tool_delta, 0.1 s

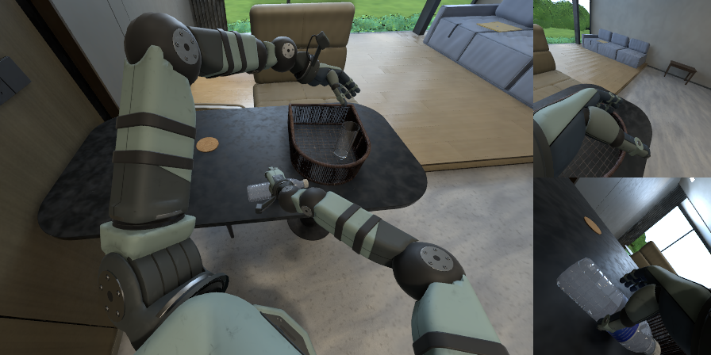R 14 575 428, -10 94 31, -22 -33 92, 71, tips 13 -2 104, 18 80 105, 3 83 105, -10 83 102. L 214 275 493, 67 51 -54, -57 -11 -81, 81, tips 13 8 104, 17 -87 105, 3 -87 105, -11 -87 103. Camera 628, 0 78 63, 100 0 0

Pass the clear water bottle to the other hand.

R500497515500500500492t500505500i500496500m500495500r500495500 L500500500t500501500i500500500m500500500r500500500
